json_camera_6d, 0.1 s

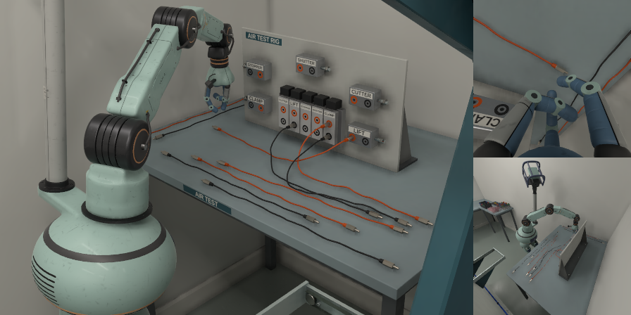R -52 -166 1986, 2 89 45, -63 -34 70, 26, tips 0 28 102, 15 9 147, -15 8 146. Base. Camera 778, -4 -90 -43
{"arm": {"position": [-0.052, -0.166, 1.986], "rotation": [-0.776, 0.303, -0.553, -0.630, -0.339, 0.698], "gripper": 0.026, "thumb": [0.000, 0.028, 0.102], "index": [0.015, 0.009, 0.147], "middle": [-0.015, 0.008, 0.146]}, "base": [0.000, 0.000, 0.000]}

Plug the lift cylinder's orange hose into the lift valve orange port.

{"arm": {"position": [-0.053, -0.159, 1.988], "rotation": [-0.777, 0.303, -0.552, -0.629, -0.340, 0.699], "gripper": 0.026, "thumb": [0.000, 0.028, 0.102], "index": [0.015, 0.009, 0.146], "middle": [-0.015, 0.008, 0.146]}, "base": [0.000, 0.000, 0.000]}
